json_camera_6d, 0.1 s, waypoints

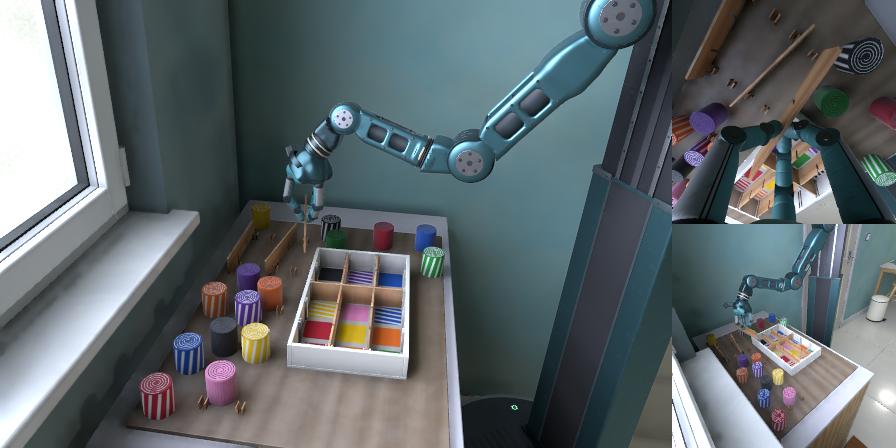R -64 -19 1255, -7 88 47, 100 5 7, 0, tips 0 -11 152, 6 3 151, -5 3 151. Base. Camera 707, 3 -89 -46
{"arm": {"position": [-0.064, -0.019, 1.255], "rotation": [-0.036, -0.475, 0.879, 0.997, 0.047, 0.066], "gripper": 0.000, "thumb": [0.000, -0.011, 0.152], "index": [0.006, 0.003, 0.151], "middle": [-0.005, 0.003, 0.151]}, "base": [0.000, 0.000, 0.000]}

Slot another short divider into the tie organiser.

{"arm": {"position": [-0.054, -0.005, 1.228], "rotation": [-0.202, -0.469, 0.860, 0.977, -0.033, 0.211], "gripper": 0.035, "thumb": [0.000, 0.017, 0.132], "index": [-0.026, -0.014, 0.121], "middle": [0.027, -0.015, 0.120]}, "base": [0.000, 0.000, 0.000]}
